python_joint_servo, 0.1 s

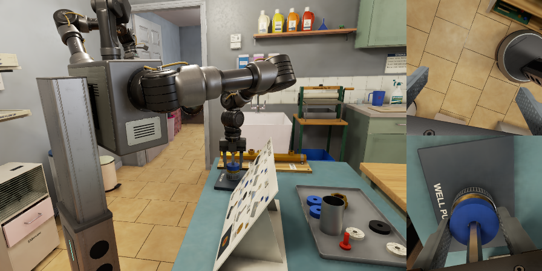R joints 97 25 -118 116 -66 -5 -38, 448 -190 77, 0 -1 -100, 60 -80 1, 56. L joints 4 136 15 115 -65 50 90, 378 435 462, 14 -14 -98, -72 -70 0, 110. Torso joints 808. Base. Camera -309 -820 490, 66 71 -27, 73 -69 -3
right.servo_j([1.696, 0.440, -2.051, 2.022, -1.149, -0.080, -0.672])
right.gripper.move(0.056)
left.servo_j([0.063, 2.370, 0.257, 2.002, -1.141, 0.869, 1.574])
left.gripper.move(0.110)
torso.move(0.808)
base.move(0.000, 0.000, 0.000)

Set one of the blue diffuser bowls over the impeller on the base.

right.servo_j([1.695, 0.440, -2.051, 2.023, -1.149, -0.081, -0.671])
right.gripper.move(0.067)
